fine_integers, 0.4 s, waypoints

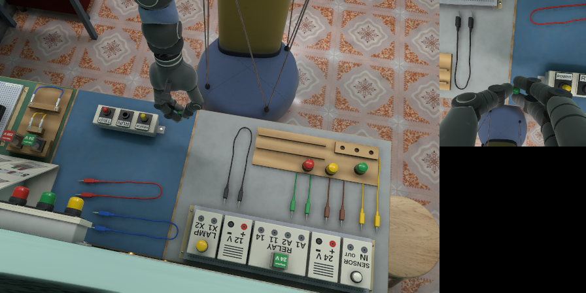R 622 -177 128, 22 6 -97, -8 -99 -8, 0, tips 0 -11 176, 15 10 178, -15 9 178. Base. Camera 1008 -27 949, -34 -5 -94, -9 100 -2
62231,-17694,12807,-30538,1278,-3335,0,0,-1073,17645,1517,983,17823,-1517,896,17765,0,0,0

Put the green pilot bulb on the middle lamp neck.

61619,-29836,11357,-31268,1390,-659,0,0,-872,17576,1517,746,17742,-1517,758,17720,-9,-4,-4
